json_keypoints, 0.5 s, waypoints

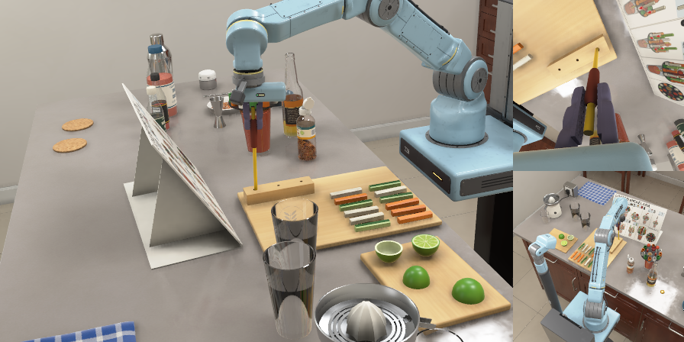R 680 210 207, 6 4 -100, 97 -25 5, 14. Base. Camera 930 1490 714, -18 -89 -43, -97 23 -8
{"arm": {"points": [673.2, 206.1, 326.9, 663.6, 214.8, 206.4, 696.9, 206.1, 208.0]}, "base": [0.0, 0.0, 0.000]}

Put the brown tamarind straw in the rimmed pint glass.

{"arm": {"points": [670.7, 201.4, 366.2, 663.6, 210.0, 245.8, 691.9, 202.9, 247.2]}, "base": [0.0, -0.1, 0.000]}
